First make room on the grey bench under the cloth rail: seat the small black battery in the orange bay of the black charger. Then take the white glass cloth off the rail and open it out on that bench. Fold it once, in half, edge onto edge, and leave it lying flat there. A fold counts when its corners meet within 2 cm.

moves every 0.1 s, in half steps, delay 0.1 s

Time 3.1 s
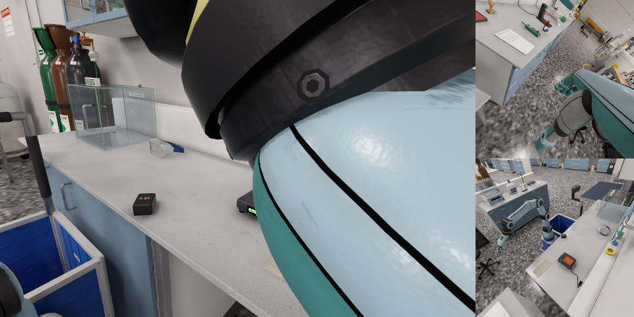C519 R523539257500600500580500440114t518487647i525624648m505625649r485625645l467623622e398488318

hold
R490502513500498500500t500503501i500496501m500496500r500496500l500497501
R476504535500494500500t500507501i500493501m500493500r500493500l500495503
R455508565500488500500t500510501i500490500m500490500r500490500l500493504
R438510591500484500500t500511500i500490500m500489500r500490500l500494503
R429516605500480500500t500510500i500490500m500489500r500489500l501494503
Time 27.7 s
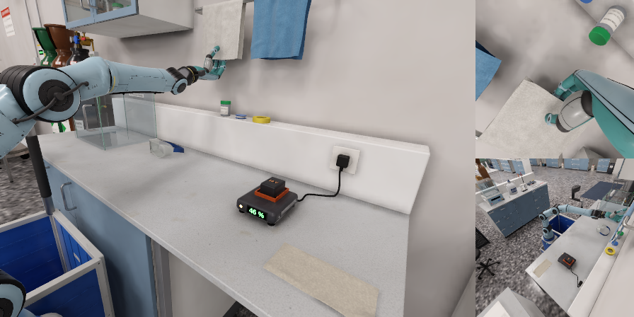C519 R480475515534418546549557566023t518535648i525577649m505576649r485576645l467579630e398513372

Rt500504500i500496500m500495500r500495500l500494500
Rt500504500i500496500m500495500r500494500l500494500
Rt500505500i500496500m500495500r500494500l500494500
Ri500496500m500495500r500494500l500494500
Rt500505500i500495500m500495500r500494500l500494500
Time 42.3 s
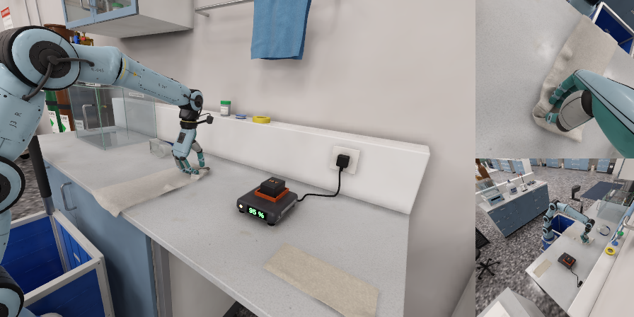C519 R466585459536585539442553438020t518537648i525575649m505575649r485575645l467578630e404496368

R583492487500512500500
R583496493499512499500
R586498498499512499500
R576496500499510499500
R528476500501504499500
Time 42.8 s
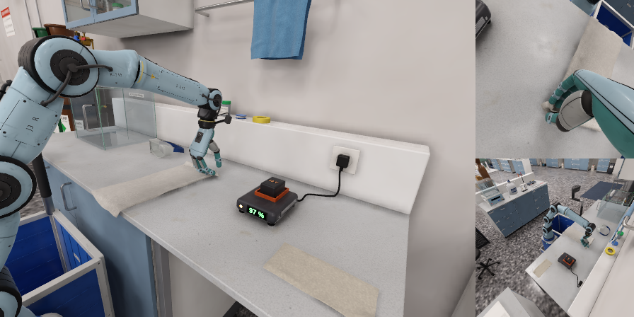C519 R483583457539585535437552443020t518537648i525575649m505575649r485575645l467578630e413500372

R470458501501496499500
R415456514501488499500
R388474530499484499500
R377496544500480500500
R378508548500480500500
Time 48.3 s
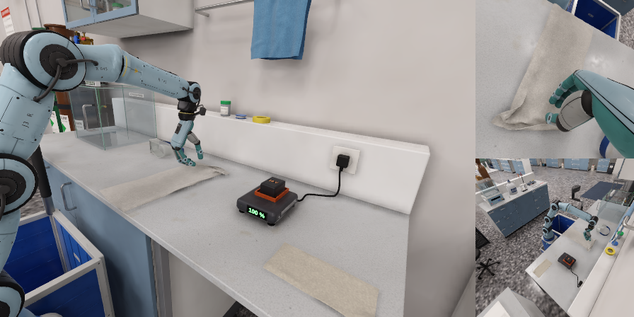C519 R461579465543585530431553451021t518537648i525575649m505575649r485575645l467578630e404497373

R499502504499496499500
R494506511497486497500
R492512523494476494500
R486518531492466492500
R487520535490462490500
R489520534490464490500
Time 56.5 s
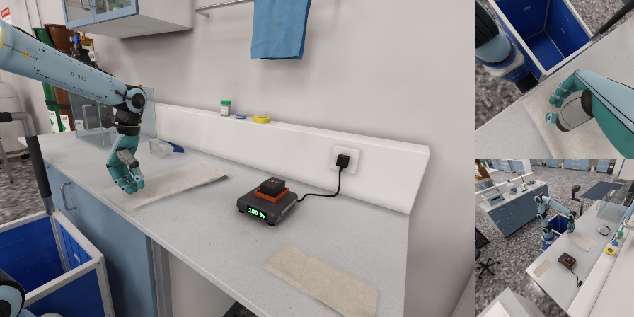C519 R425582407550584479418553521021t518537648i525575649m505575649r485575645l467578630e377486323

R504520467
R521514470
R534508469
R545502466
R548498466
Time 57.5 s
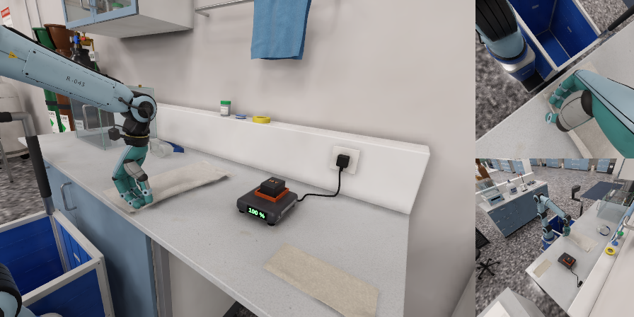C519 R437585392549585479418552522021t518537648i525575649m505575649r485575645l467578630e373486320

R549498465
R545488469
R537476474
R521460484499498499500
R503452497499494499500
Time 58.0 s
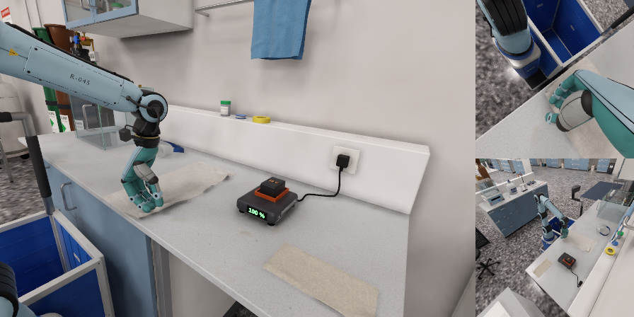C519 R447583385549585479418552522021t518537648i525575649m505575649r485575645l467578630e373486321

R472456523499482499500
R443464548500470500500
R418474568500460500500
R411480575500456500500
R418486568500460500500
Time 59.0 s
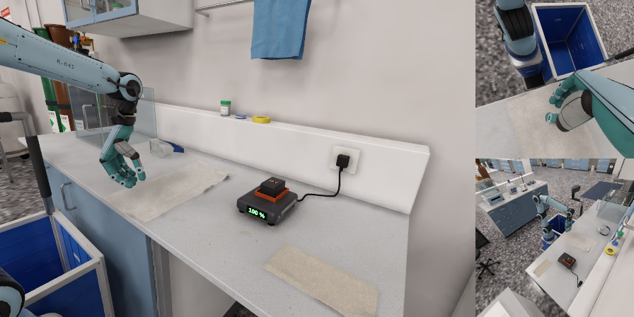C519 R428573402554584496416553492021t518537648i525575649m505575649r485575645l467578630e374486317

hold
hold
R494506492503490497500t500496500i500504500m500504500r500504500l500504500
R489512480506478492500t500493500i500507500m500507500r500507500l500507500
R480518469511464486500
R476524462513454482500
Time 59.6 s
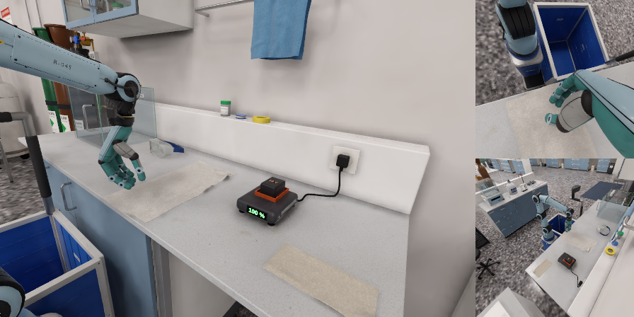C519 R427574401555584500417554489027t518533648i525578649m505579649r485579645l467581630e373486315

R473526456514448480500
R473528453514446480500
R474530452514446480500
R476530453516448479500
R474530455516448479500
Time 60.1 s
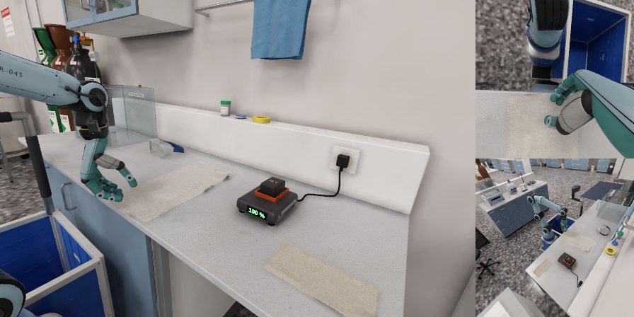C519 R422579394561574529433567468034t518530648i525582649m505582649r485582645l467585630e365491294

R476530456516448482500
R483534466513454484500e463554412
R493540479510464487500e467546442
R503546497506478492500e483530483
R510550510e496512513
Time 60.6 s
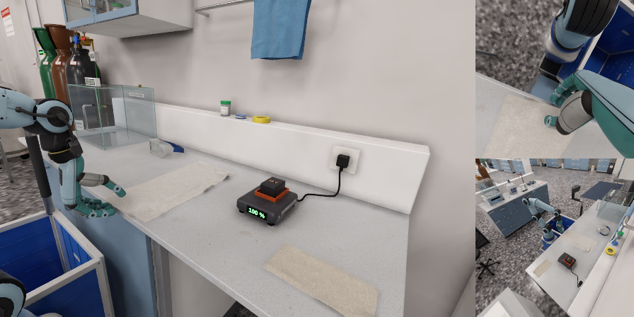C519 R418585387555562556456578456034t518530648i525582649m505582649r485582645l467585630e357501274

R511546514501496499500e503502525
R506538508
R496522496
R489510486
R484502479
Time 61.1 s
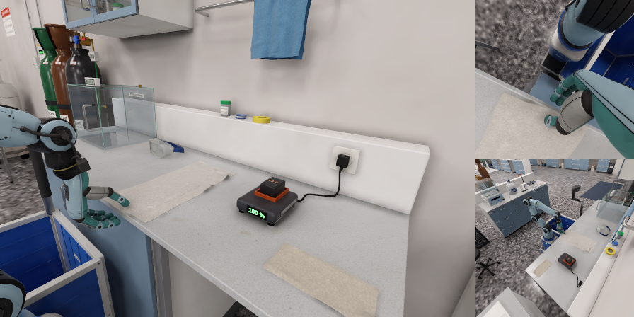C519 R420594389553560559460580455034t518530648i525582649m505582649r485582645l467585630e357503276

R484500479
R493494490t500501500
R506486503
R517484517
R521482521
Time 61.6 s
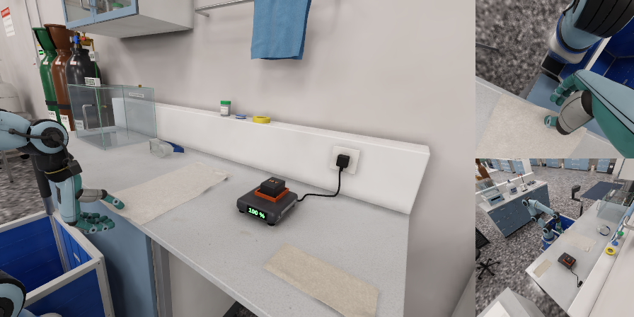C519 R418593386553560560460580456035t518530648i525582649m505582649r485582645l467585630e356505272

R516476518
R510468510
R504460504
R501460501
R500472500
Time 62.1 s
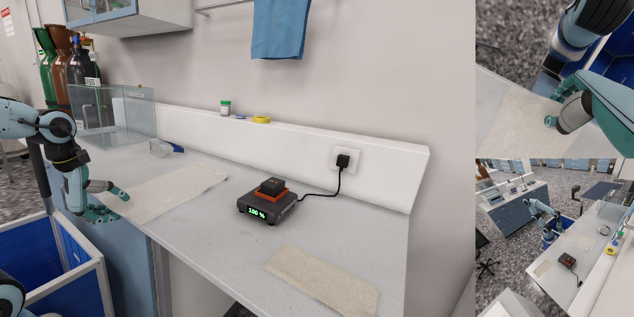C519 R420589389553560559460580455034t518530648i525582649m505582649r485582645l467585630e356503276

Rm500499500
hold
hold
hold
R500496500t500504500i500498500m500496500r500496500l500496500
R499494501t500505500i500496500m500495500r500494500l500495500
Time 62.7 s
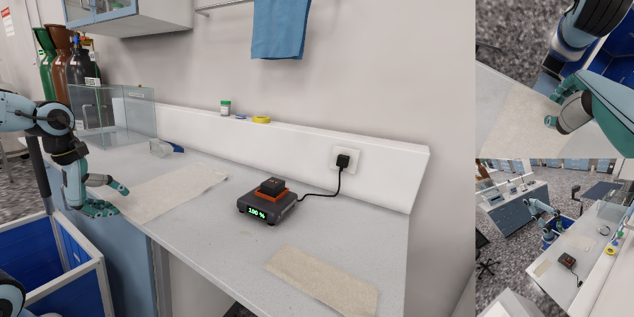C519 R420585389553560559460580455034t518530648i525582649m505582649r485582645l467585630e355503275

R500496503t500505500m500495500l500495500
R501500504t500504500i500496500m500495500r501494500l500494500
R503504503t500504500i500496500m500495500r500494500l500494500
R500506500t500504500i500496500m500495500r500494500l501494500
R499508499t500504500i500496500m500495500r500494500l501494500
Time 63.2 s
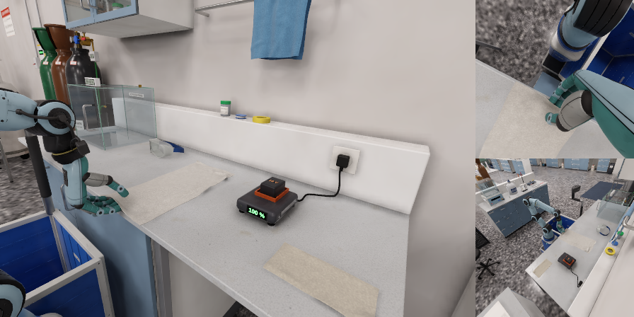C519 R421584389553560559460580456020t518537648i525576649m505573649r485572645l467575630e356503275

R497508497t500504500i500496500m500495500r500494500l500494500
R497506497t500504500i500496500m500495500r500494500l500494500
R497504497t500505500i500496500m500495500r500494500l500494500
Rt500505500i500496500m500495500r500494499l500494499
Rt500505500i500496500m500494500r500494499l500494499
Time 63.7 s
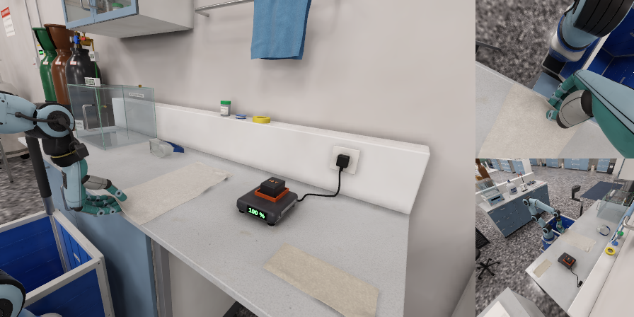C519 R420586389553560559460580455008t518543648i525570649m505566649r485564645l467567630e356503275

Rt500505500i500495500m500494500r500495500l500495500
Rt500505500i500495500m500494500
Rt500505500i500495500
Rt500506500i500495500
Rt500507499i500494499
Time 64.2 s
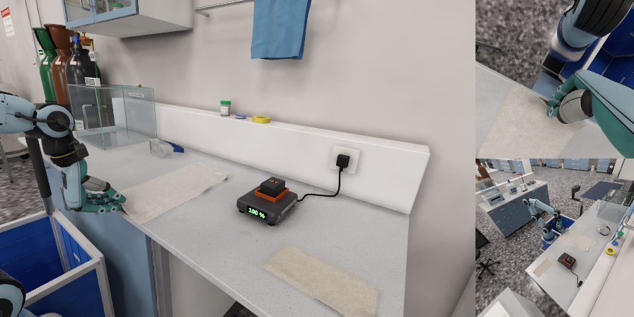C519 R420586389553560559460580455000t518547649i525564650m505559651r485557645l467560630e356503274

Rt499504499i500494499
Rt500512496i499493498m500495498
Rt501520493i499489496m500494497
Rt502526490i499487495m500492496
Ri499487494
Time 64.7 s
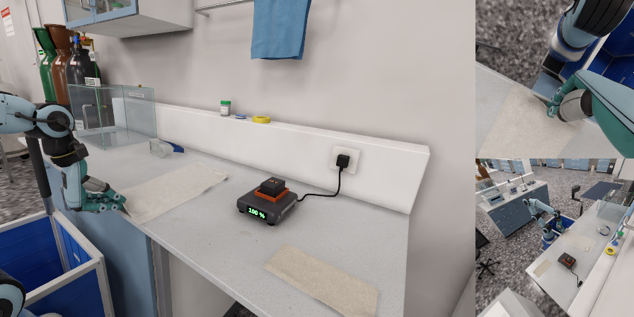C519 R420586389553560559460580455000t518548649i525563650m505558650r485557645l467560630e356503275

Rm501493496
hold
hold
R510478516
R521452532499500501500
R535422555499502501500
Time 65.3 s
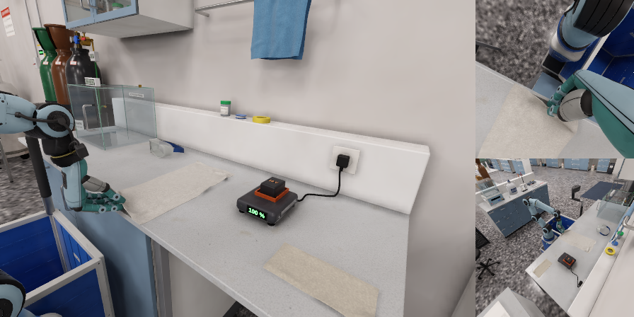C519 R420585389553560559460580455000t519551649i526564650m504558650r485557645l467560630e356503275

R544406569
R552398583499502501500
R560400590499502501500
R565414599496502501500
R569426606
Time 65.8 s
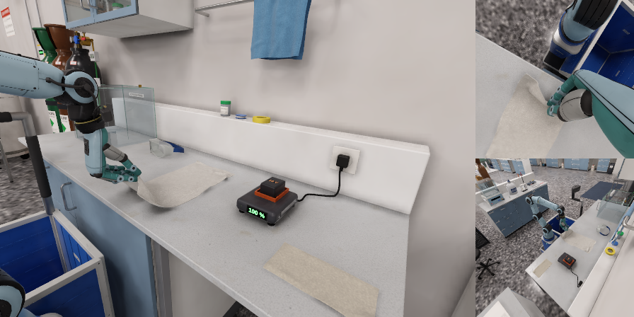C519 R429567403553562558458579455000t519551649i526564650m504558650r485557645l467560630e360495290

R574440613496500501500
R575454617499500501500
R578476620499500501500
R579498622499500501500
R578524620
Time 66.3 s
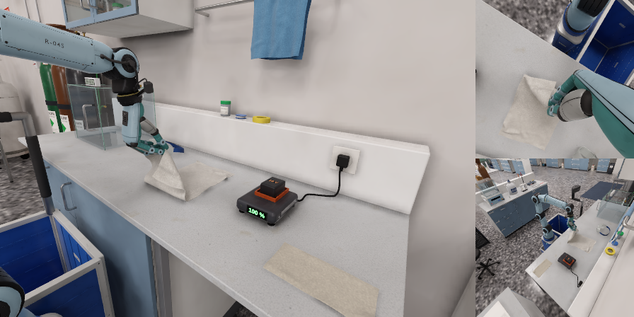C519 R444555426552565556456576453000t519551649i526564650m504558650r485557645l467560630e373488316

R577544616500500500500
R572560612500500500500
R571570607499500501500
R568580605497500503500
R565586599497500503500
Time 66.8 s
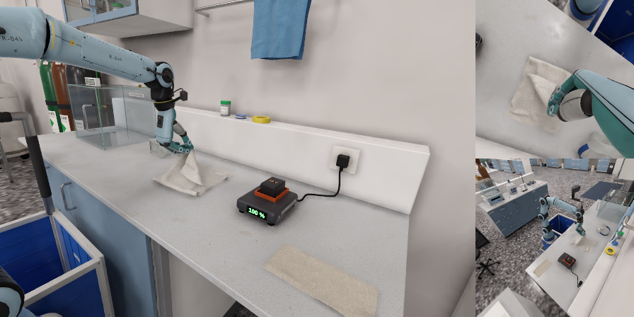C519 R459563450551566555455575452000t519551649i526564650m504558650r485557645l467560630e388489342

R561592595497500503500
R555588586496498504500
R543570568493498507500
R531548548489500511500
R518526530486500514500
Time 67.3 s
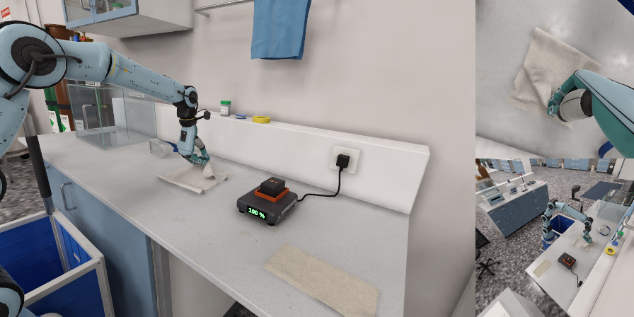C519 R472581468548570552452571449000t519550649i526564650m504558650r485557645l467560630e401496365

R513514518483500514500
R510508513483500514500i498486495
R507506510486500514500
R506504508490500510500
hold
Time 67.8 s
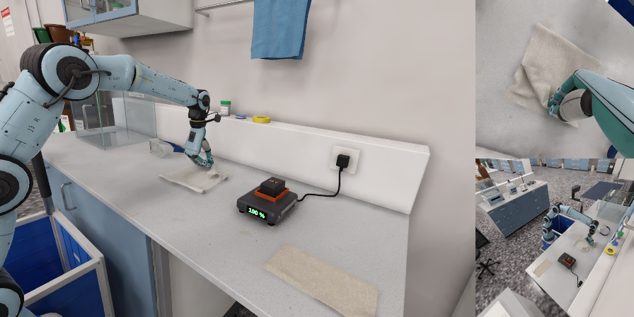C519 R474585473541580544445560441000t519550649i525564650m504558650r485557645l467560630e409502377

hold
hold
hold
R499498499t501520492i499488495m501495497r500502500l500501500
R500496500t500507496i499497497m500504498r500508500l500506500
R500494500t499492499i500508499m500515501r500514500l500513500
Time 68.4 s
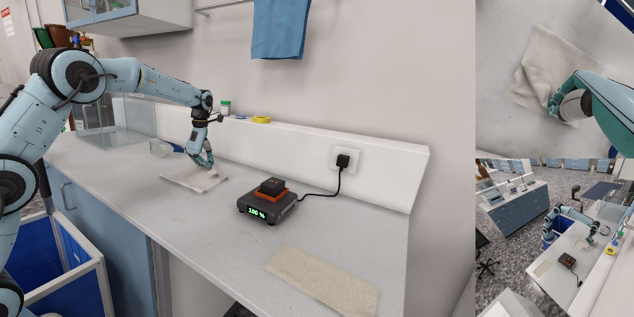C519 R475585473539582542444557440000t519550649i525564650m504558650r485557645l467560630e410503379

R500494500t499486500i499513501m500515501r501511500l500517500
R499494496497500503500t500484500i500510500m501514500r500509499l500511500
R494492492496500504500t500491500i500505500m500505499r500506500l500506500
R489486483494500506500t500497500i500500499
R482482476494500506500m500499500
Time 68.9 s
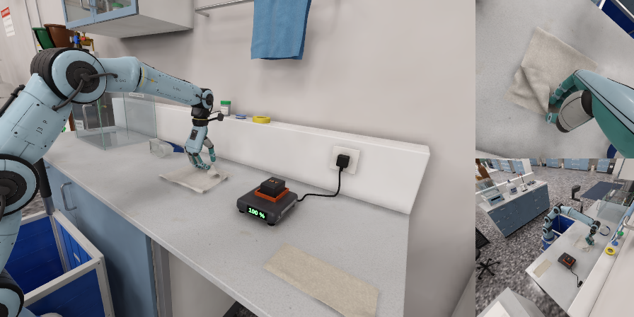C519 R474584472538583541443556439022t518536648i525575649m505576649r485574644l467577630e410503379

R476482468t500501500
R473488462t500501500
R470492453
R469498449
R469502449
